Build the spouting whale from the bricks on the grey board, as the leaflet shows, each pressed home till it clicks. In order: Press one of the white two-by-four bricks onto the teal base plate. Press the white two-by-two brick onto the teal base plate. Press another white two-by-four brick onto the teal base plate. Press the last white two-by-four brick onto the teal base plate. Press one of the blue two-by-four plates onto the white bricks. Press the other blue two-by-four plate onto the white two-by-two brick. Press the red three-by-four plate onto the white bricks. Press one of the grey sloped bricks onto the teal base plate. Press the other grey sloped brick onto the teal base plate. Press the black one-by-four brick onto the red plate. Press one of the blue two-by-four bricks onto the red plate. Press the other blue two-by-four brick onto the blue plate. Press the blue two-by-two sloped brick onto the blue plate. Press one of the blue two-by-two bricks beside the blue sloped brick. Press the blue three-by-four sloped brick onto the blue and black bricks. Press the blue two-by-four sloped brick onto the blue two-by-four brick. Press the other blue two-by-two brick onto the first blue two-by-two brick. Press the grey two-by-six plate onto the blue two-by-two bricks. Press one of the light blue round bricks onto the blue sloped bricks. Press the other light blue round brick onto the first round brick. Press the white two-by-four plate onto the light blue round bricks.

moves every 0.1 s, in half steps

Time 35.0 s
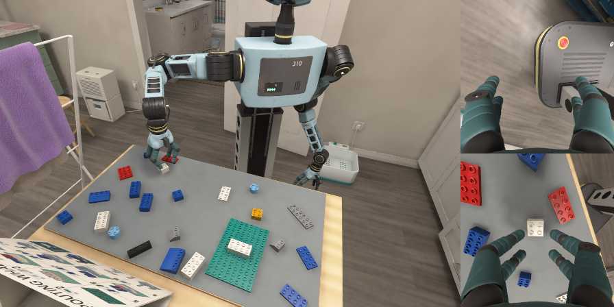C538 R444651429500600500574500567038t518473631i519527631m481527631r481473631e434590504 L617756501483598496404483480112t519566631i519434631m481434631r481566631e597637529

hold
R503500497
hold
hold
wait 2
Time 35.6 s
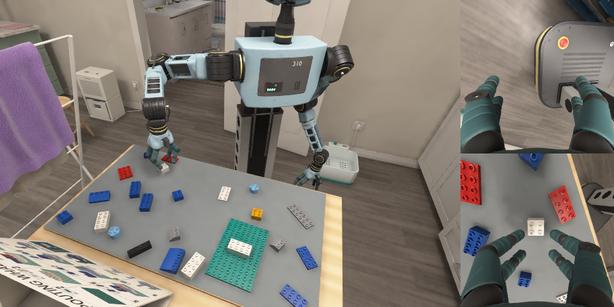C538 R444651428500600500574500567038t518473631i519527631m481527631r481473631e434590503 L617756501483598496404483480112t519566631i519434631m481434631r481566631e597637529

R502506499500502500500
R501514497
R500520496
R500524494
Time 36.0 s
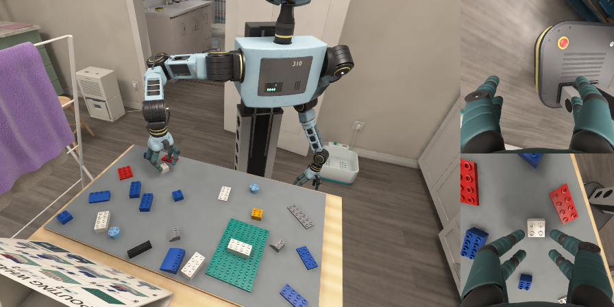C538 R444653428500600500575499566038t518473631i519527631m481527631r481473631e434590503 L617756501483598496404483480112t519566631i519434631m481434631r481566631e597637529

R500528496
R501532497499502503500
R501528502
R501522502t500506500i500494500m500494500r500506500
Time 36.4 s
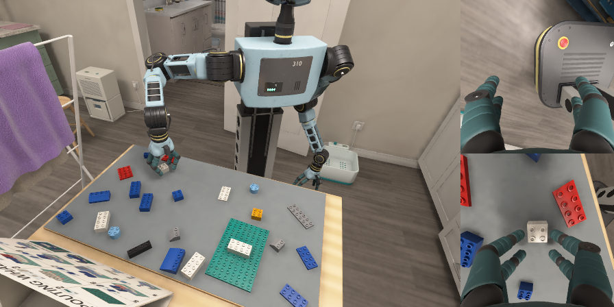C538 R444658427499600500575500566037t518474631i519527631m481527631r481473631e433590501 L617756501483598496404483480112t519566631i519434631m481434631r481566631e597637529

R502512499500500500500i500489500m500489500r500511500
R502506499t500506500i500493500m500495500r500505500
R502502499t500501500i500501500m500495500r500505500e503508501
Rt500506498i500492498m500494498r500506498
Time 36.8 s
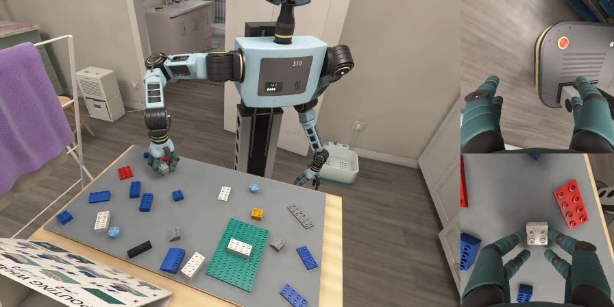C538 R444659428500600500575500566029t518478632i519523632m481520631r481481631e433590501 L617756502483598496404483480112t519566631i519434631m481434631r481566631e597637529

Rt500514495i500479493m500482493r500518493
Rt500521491i500468485m500473486r500527486
Rt500522491i500467484m500476487r500524487
Rt500522491i500466483
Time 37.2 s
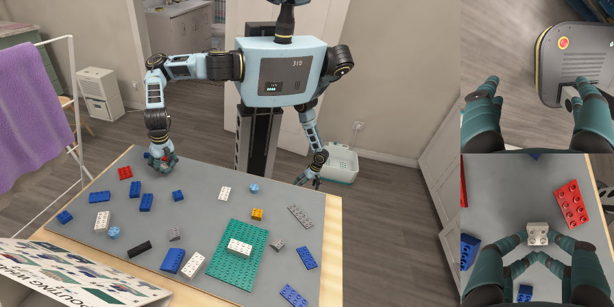C538 R444660427500600500575500566025t518480630i519522631m481505626r481495626e433591501 L617756501483598496404483480112t519566631i519434631m481434631r481566631e597636529

Rm500484491r500516491
hold
R502496499
R502492499
R504476499
R509460495500496500500
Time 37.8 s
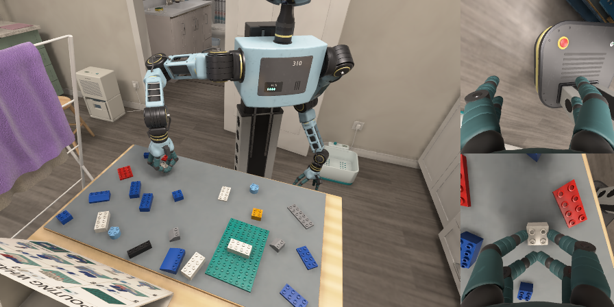C538 R444657427500600500575500566025t518480630i519521631m481505626r481495626e433590502 L617756501483598497404483480112t519566631i519434631m481434631r481566631e597636529

R534448472500484500500
R564448443500466500500e471496430
R592460415500444500500e461492382
R608476401500426500500e463482349
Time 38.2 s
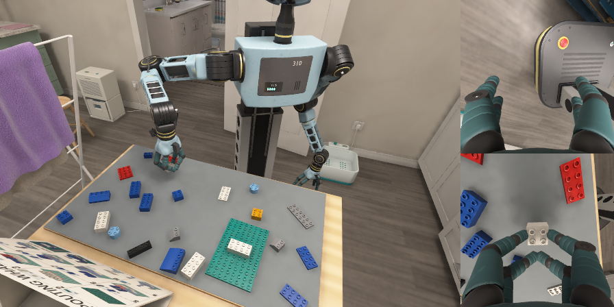C538 R455650417500600500559500581025t518480630i519521631m481505626r481495626e429589492 L617756502483598496404483480112t519566631i519434631m481434631r481566631e597636529

R615486393500412500500
R619490392500402500500
R619492392499394498500
R620492394499388498500
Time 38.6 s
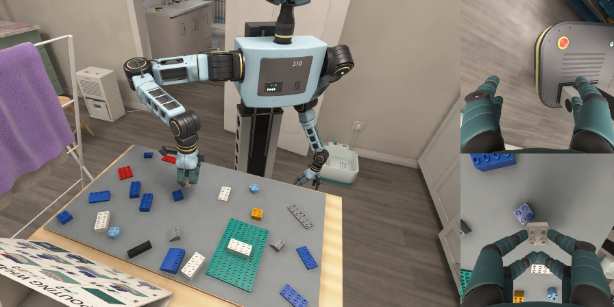C538 R475648399499600501504499600025t518480630i519521631m481505626r481495626e427581460 L617756501483598497404483480112t519566631i519434631m481434631r481566631e597636529

R620492394499386498500
R620492394497386499500e578446346
R622490393497388497500
R619490392497394497500
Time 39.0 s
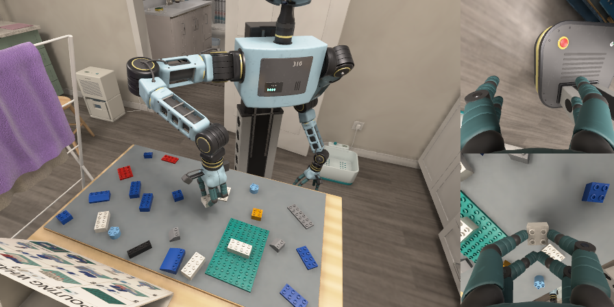C538 R495647380499600501441499581025t518480630i519521631m481505626r481495626e439572432 L617756501483598497404483480112t519566631i519434631m481434631r481566631e597637529

R614492396499404496500
R610496402497418497500
R598508415497436497500
R582522430497452499500
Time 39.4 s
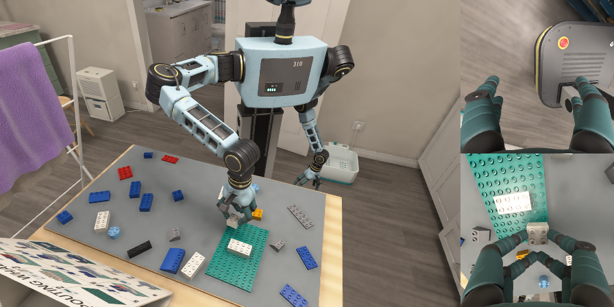C538 R511647365500600501412499548025t518480630i519521631m481505626r481495626e458570415 L617756501483598497404483480112t519566631i519434631m481434631r481566631e597637529

R553538454497472499500
R527550475497486499500
R509546490
R501534497
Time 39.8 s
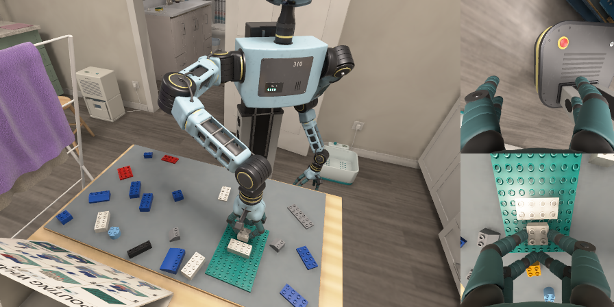C538 R518655359500600501407499537025t518480630i519521631m481505626r481495626e467574410 L617756501483598497404483480112t519566631i519434631m481434631r481566631e597637529

R498518501
hold
R499504503497500499500
hold
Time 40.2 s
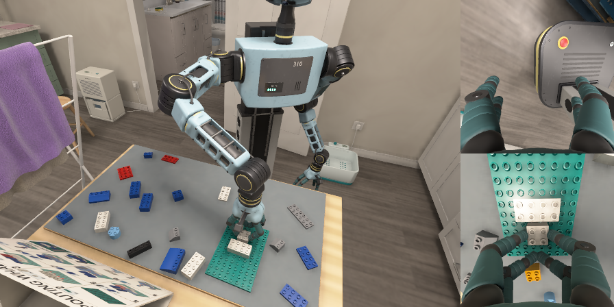C538 R518657359500600500407500537025t518480630i519521631m481505626r481495626e467575410 L617756501483598497404483480112t519566631i519434631m481434631r481566631e597637529

Rt500521492i500465482
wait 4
R499498503
hold
hold
hold
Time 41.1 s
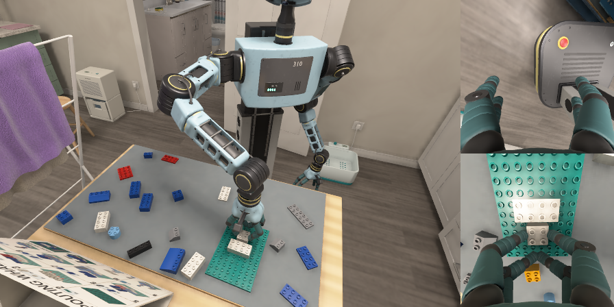C538 R518657359501600500407501537025t518480631i519521631m481505626r481495626e467575410 L617756501483598497404483480112t519566631i519434631m481434631r481566631e597637529

hold
R499500498
R499502498
R499502496
R499502498
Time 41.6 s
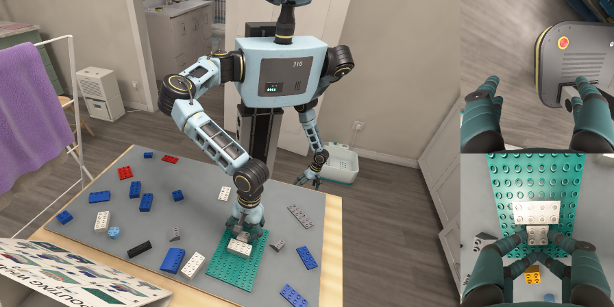C538 R518657358500600500407501537025t518480631i519521631m481505626r481495626e467575410 L617756501483598497404483480112t519566631i519434631m481434631r481566631e597637529

R500502500
R501504502
R501508502
R501514502
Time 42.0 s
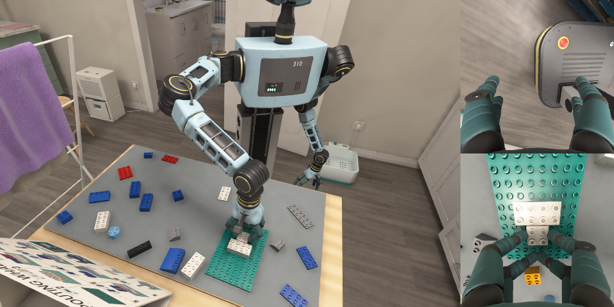C538 R518658358500600499407501537025t518480631i519521631m481505626r481495626e467576410 L617756501483598497404483480112t519566631i519434631m481434631r481566631e597637529

R501518502
R501520502
R501518502
R499516503503498501500
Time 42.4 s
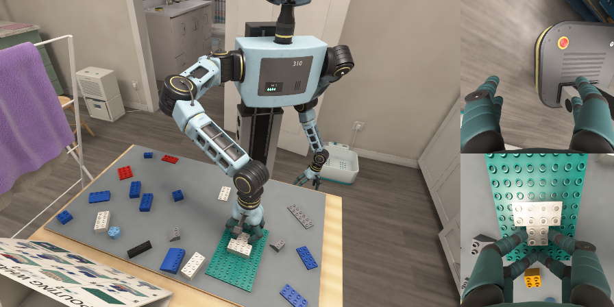C538 R518659358500600499407501537025t518480631i519521631m481505626r481495626e468576409 L617756502483598496404483480112t519566631i519434631m481434631r481566631e597637529

hold
R501516502
R501516502502500499500t500522491i500467484
hold
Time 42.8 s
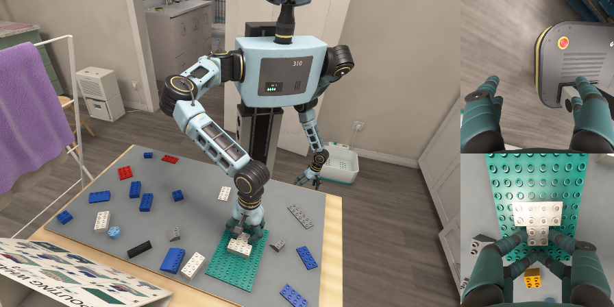C538 R518659358500600498407500536025t518481630i519521631m481505626r481495626e468576409 L617756502483598496404483480112t519566631i519434631m481434631r481566631e597637529

hold
R499516503
hold
R499512503t500511496i500482494m500492496r500508496
R499504503t500501500i500501500m500499500r500499500
R499502503t500498500i500502500m500502500r500498500
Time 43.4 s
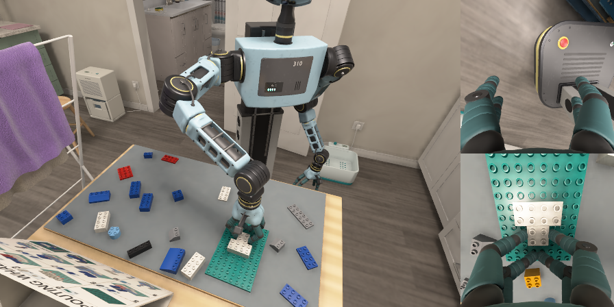C538 R518659358500600499407500536028t519480630i519524631m481506627r481493627e468576409 L617756501483598497404483480112t519566631i519434631m481434631r481566631e597637529

R499500503t500496500i500504500m500504500r500496500
Rt500494500i500505500m500512502r500489502
Rt500493500i500505500m500514503r500486503
R500482504t500498501i500501500m500514504r500487504
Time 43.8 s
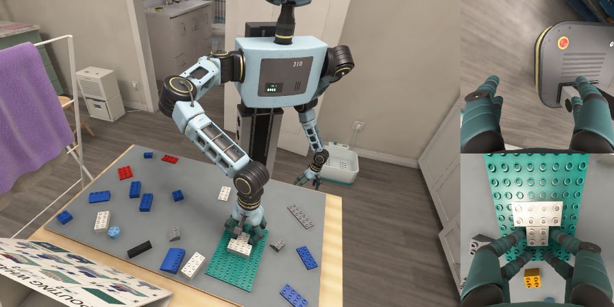C538 R518659358500600500407500536038t519474630i519528631m481515628r481484628e468576409 L617756501483598497404483480112t519566631i519434631m481434631r481566631e597637529

R501456502i500498500m500510503r500490503
R501440502i500498500e491468505
R501442502
R501460502m500502500r500498500
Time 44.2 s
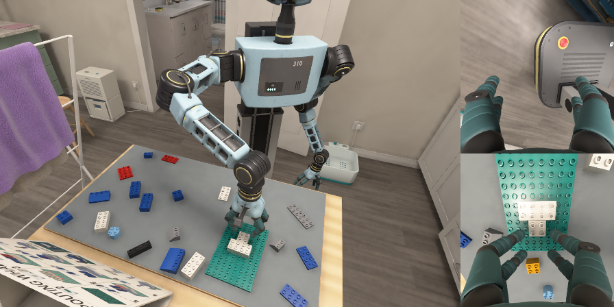C538 R518650358500600499407500536037t519474631i519527631m481525631r481475631e466572410 L617756501483598497404483480112t519566631i519434631m481434631r481566631e597636529

hold
hold
hold
hold
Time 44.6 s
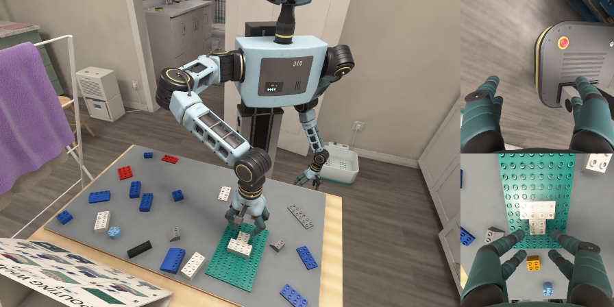C538 R518649358500600500407500536037t518474631i519527631m481526631r481474631e466571410 L617756501483598497404483480112t519566631i519434631m481434631r481566631e597636529

B501500505
B505501518
B510503536
B514504552
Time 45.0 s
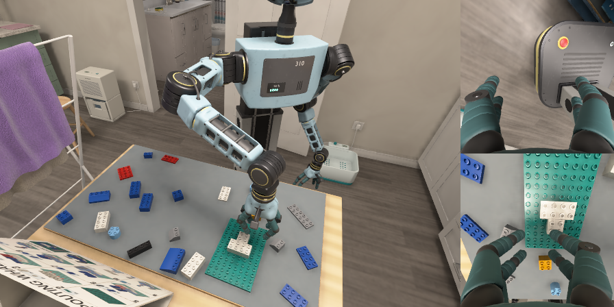C538 R529648354500600499404501529037t518474631i519527631m481526631r481474631e472571404 L618756504483599495405483473112t519566631i519434631m481434631r481566631e597636530

B515505559
B515505558
B513504549
B509502534
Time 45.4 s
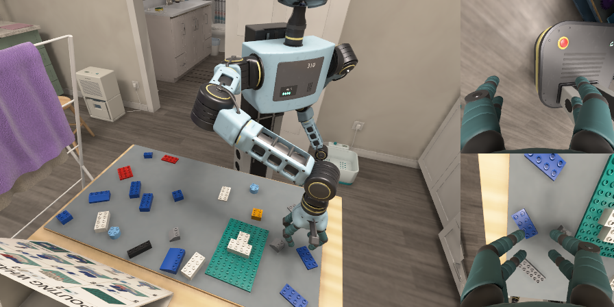C538 R557649347500600500401500514037t518474631i519527631m481526631r481474631e493571387 L621756509484598493411482458112t519566631i519434631m481434631r481566631e595636532

B504501516
hold
hold
hold
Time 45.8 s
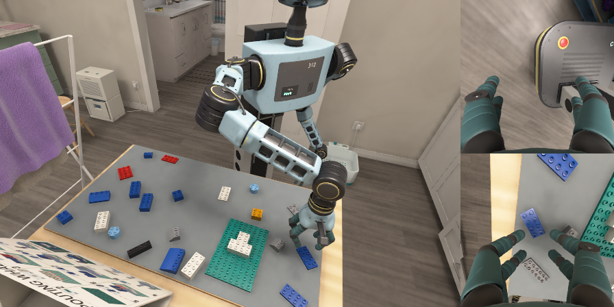C538 R559648347500600500401500512037t519474631i519527631m481526631r481474631e496571385 L620756510484598492412483457112t519566631i519434631m481434631r481566631e594636532

hold
hold
hold
hold
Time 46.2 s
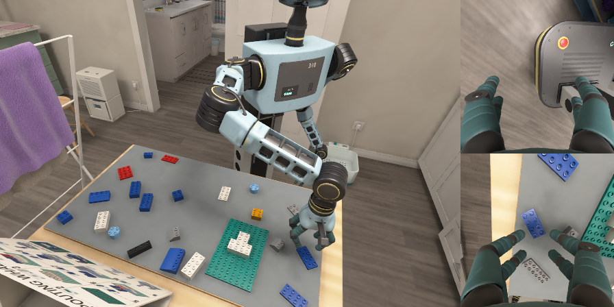C538 R559649347500600500401500512037t518474631i519527631m481526631r481474631e496571385 L621756510484598493412483457112t519566631i519434631m481434631r481566631e594636532

R482496498500508500500t500494500i500505500m500506500r500494500
R461496495502520500500t500483500i500516500m500517500r500483500
R424494487504544500500
R391490481508570497500
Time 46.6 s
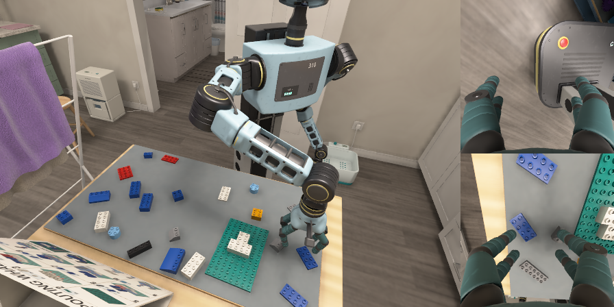C538 R551648345501600501404500528065t518459631i519540631m481540631r481460631e492571386 L621756510484598492412482457112t519566631i519434631m481434631r481566631e594636532

R368488476509594495500
R360488475509610493500
R362488474509618493500
R368490476509622491500i500501500
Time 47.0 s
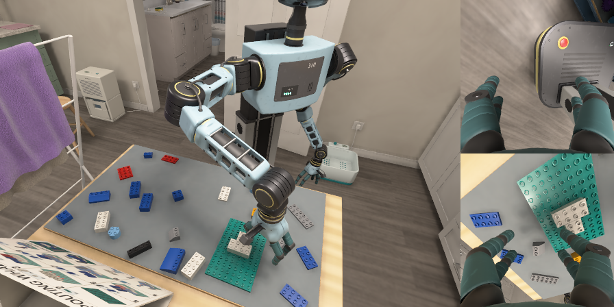C538 R528646341508600504441501581069t518457631i519542631m481543631r481457631e475572392 L620756510484598492412483457112t519566631i519434631m481434631r481566631e594636532

R370490477507622489500e422506552
R371488479505622489500e426506555
R371488479503618490500
R373490479501610490500
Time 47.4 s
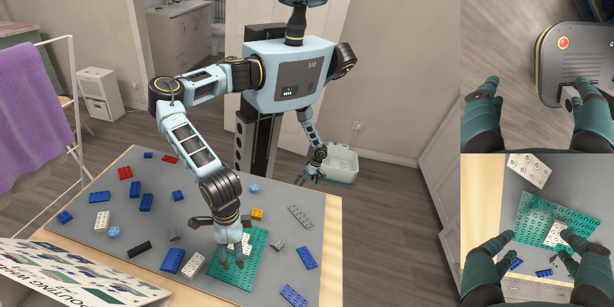C538 R505644336516599498509500600069t518457631i519543631m481543631r481457631e462574402 L620756510484598492412483457112t519566631i519434631m481434631r481566631e595636532

R381494480499594492500
R393500483497576494500
R416514488498552496500
R439526491498534498500
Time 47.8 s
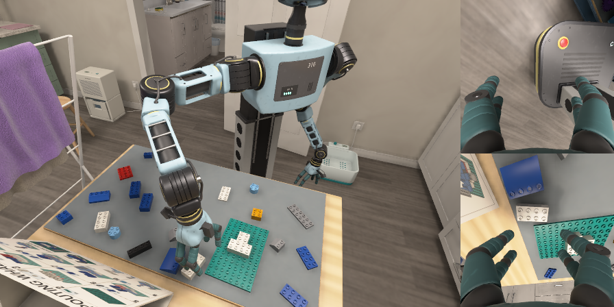C538 R488645333518598490550500586069t518457631i519543631m481543631r481457631e455576409 L620756510484598492412483457112t519566631i519434631m481434631r481566631e595636532

R465528496
R484524498500508500500
R496514500
R500506502
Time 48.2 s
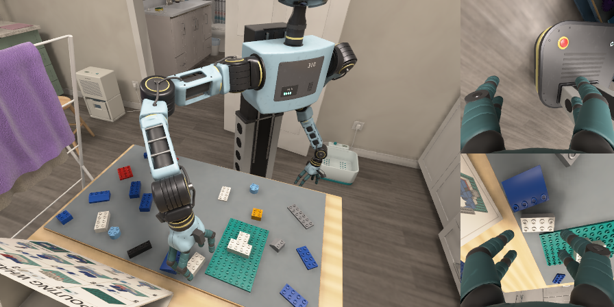C538 R484649332518598489555499583069t518457631i519543631m481543631r481457631e454577410 L620756510484598493412483457112t519566631i519434631m481434631r481566631e595636532

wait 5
R502498502
hold
R504498502
hold
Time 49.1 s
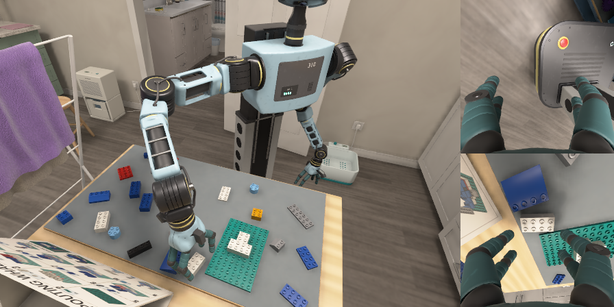C538 R485650332517598489555499583069t518457631i519543631m481543631r481457631e454577410 L620756510484598493412483457112t519566631i519434631m481434631r481566631e595636532

hold
hold
R502518502498498500500
R504538500
R504546500
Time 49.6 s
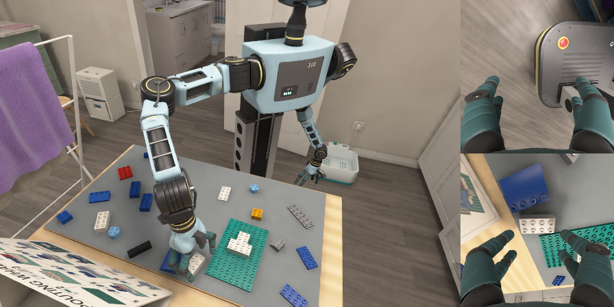C538 R485652332517598489555500584069t518457631i519543631m481543631r481457631e455577409 L620756510484598492412483457112t519566631i519434631m481434631r481566631e595636532

R504538500
R502526502
R500518504t500506500i500494500m500494500r500506500
Rt500512500i500488500m500488500r500512500
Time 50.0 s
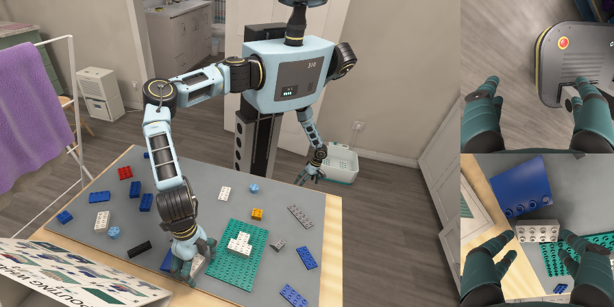C538 R485658332517598489554500584067t518458631i519542631m481542631r481458631e456578407 L620756510484598493412483457112t519566631i519434631m481434631r481566631e595636532

R502504502t500512500i500488500m500488500r500512500
Rt500499500i500501500m500488500r500512500
Rt500506499i500490499m500493499r500507499
Rt500519495i500470493m500477493r500523493
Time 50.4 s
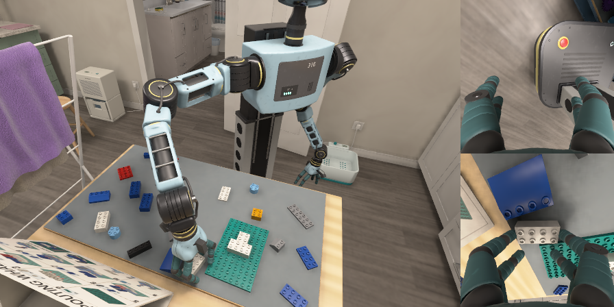C538 R485659332517598488554500584060t518462631i519539631m481528631r481472631e456578407 L620756510484598492412483457112t519566631i519434631m481434631r481566631e595636532

Rt500531491i500455484m500464484r500536484
Rt500533490i500452481m500466483r500534483
Rt500536488i500448477m500477487r500523487
Rm500484491r500516491
hold
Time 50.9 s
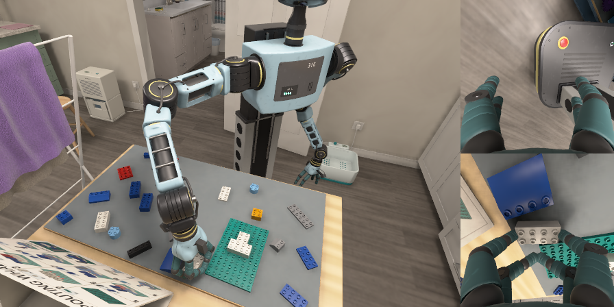C538 R485659332517598489554500584057t518465630i519538631m481505623r481495623e456578407 L620756510484598493412483457112t519566631i519434631m481434631r481566631e595636532

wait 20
R500496502
R500492502
R500478502
R504462502498502500500
R517440504498518500500
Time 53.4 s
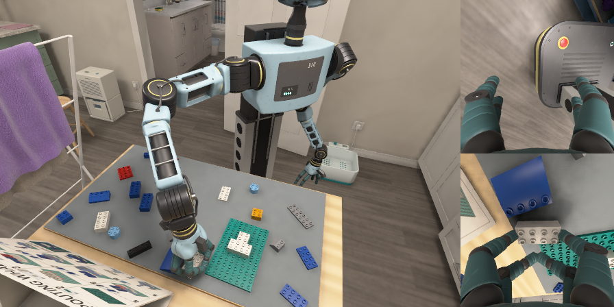C538 R485656332517598488554500584057t518465630i519538631m481505624r481495624e456578408 L620756510484598493412483457112t519566631i519434631m481434631r481566631e595636532

R533428506500540500500
R549438508500570500500
R557460507502594500500
R561480507500610500500
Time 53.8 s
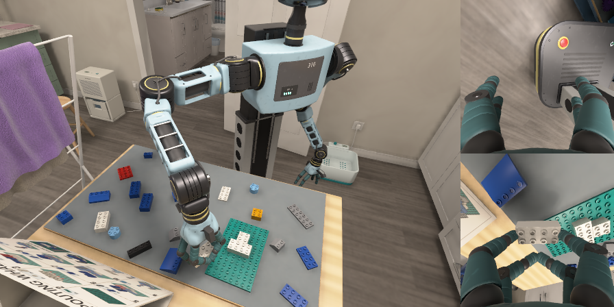C538 R492646333512598483580501560057t518465630i519538631m481505624r481495624e454577410 L620756510484598492412483457112t519566631i519434631m481434631r481566631e595636532

R561490507500616500500e521484475 Le498500500
R559498507500612500500
R555502507500604498500
R553514508500590498500
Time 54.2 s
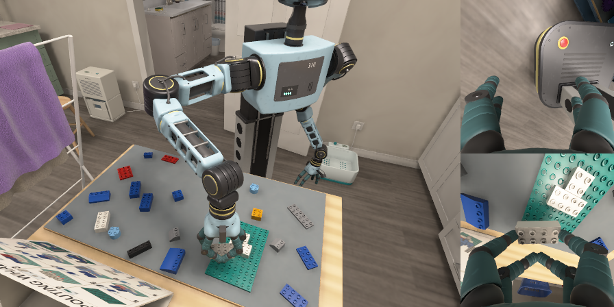C538 R502645333499598479600501498056t518465630i519538631m481505624r481495624e459574405 L620756510484598493412483457112t519566631i519434631m481434631r481566631e594636532

R549528508500572500500
R535540506500546500500
R521546504500524500500
R508538503
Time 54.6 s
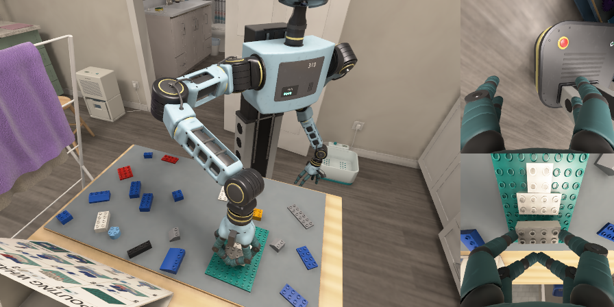C538 R508652334492598481594501465056t518465630i519538631m481505624r481495624e465574399 L620756510484598493412483457112t519566631i519434631m481434631r481566631e594636532

R502526504
R500514502
hold
R500502502
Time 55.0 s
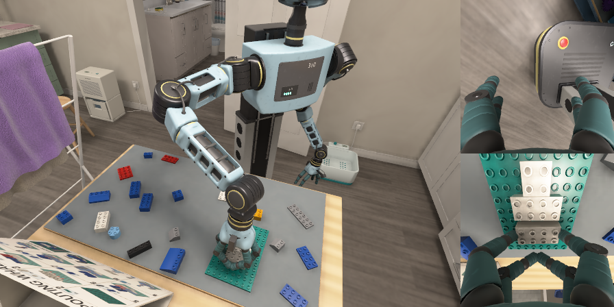C538 R508655334492598481593501464056t518465630i519538631m481505624r481495624e466575398 L620756510484598493412483457112t519566631i519434631m481434631r481566631e594636532

hold
hold
hold
R501500506
R501500510500502500500
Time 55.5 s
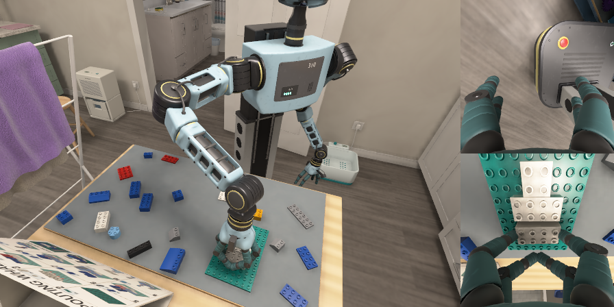C538 R508656334492598481593501464056t518465630i519538631m481505624r481495624e466575398 L620756510484598493412483457112t519566631i519434631m481434631r481566631e594636532

R501502510
R503502508
R503504506
R502504504
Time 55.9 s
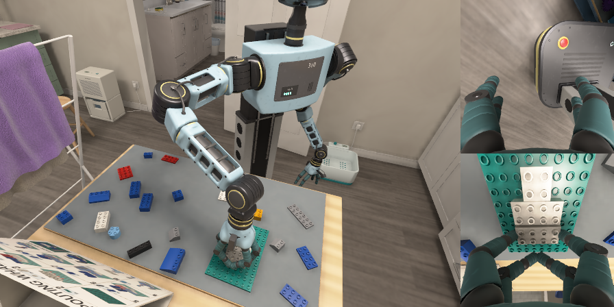C538 R509656335492598481593501463056t518465630i519538631m481505624r481495624e465575399 L620756510484598493412483457112t519566631i519434631m481434631r481566631e594636532

R500506504
R500508502
R500514502
R500520502
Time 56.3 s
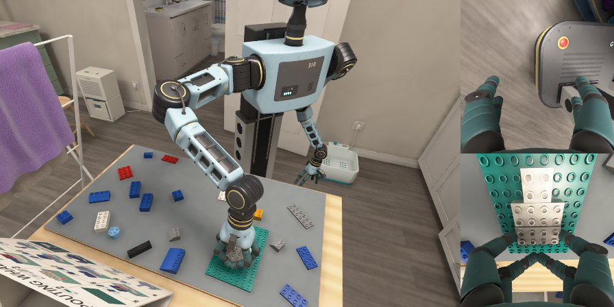C538 R509657336492598481593500463056t518465630i519538631m481505624r481495624e465575399 L620756510484598492412483457112t519566631i519434631m481434631r481566631e594636532

R500526502
R500530500
R500530500
R500528500
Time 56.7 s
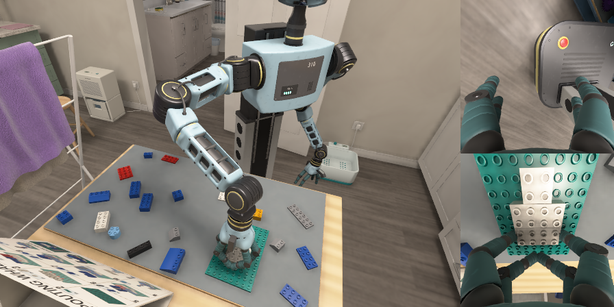C538 R509658336493598481593500463056t518465630i519537631m481505624r481495624e466576398 L620756510484598492412482457112t519566631i519434631m481434631r481566631e595636532

hold
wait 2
R500514500t500519497i500471494m500492496r500508496
R500504500t500500501i500501500m500501500r500501500
R500502500t500498500i500502500m500502500r500498500
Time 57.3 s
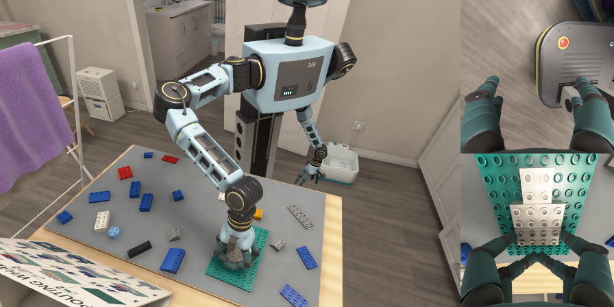C538 R509658336493598482593500463058t518464630i519538631m481506624r481494624e466576398 L620756510484598492412483457112t519566631i519434631m481434631r481566631e595636532

Rt500496500i500504500m500503500r500496500
R500498502t500491500i500509500m500517504r500482504
R500496504498500500500t501488500i500512500m500528506r500471506
Rt501494500i500506500m500528505r500472505
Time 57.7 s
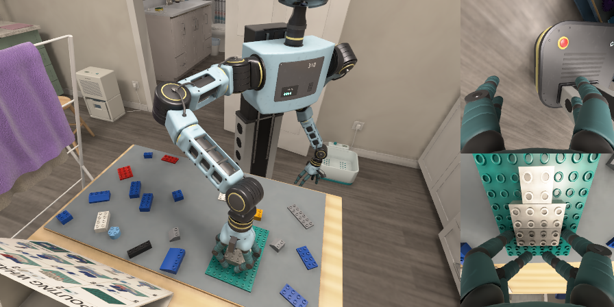C538 R509658336492598481593501464076t518455631i519547631m481521628r481479628e466576398 L620756510484598493412483457112t519566631i519434631m481434631r481566631e594636532

R500494502t500502500i500498500m500520503r500480503
R500478502t500505500i500494500m500511501r500489501
R494458503m500507501r500494501
R463442512500506500500r500496500
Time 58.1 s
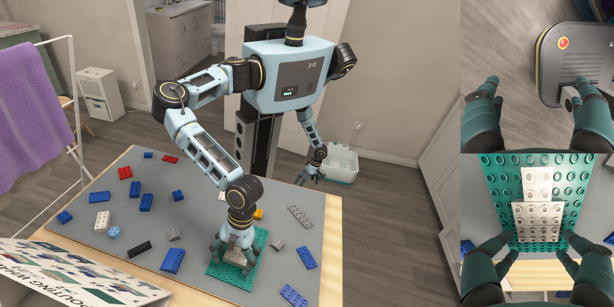C538 R508655335492598481593500464072t518457631i519544631m481540631r481460631e464575399 L620756510484598493412483457112t519566631i519434631m481434631r481566631e594636532

R424438525502514500500
R384450538504524498500
R358470545508532497500
R343486549508540497500
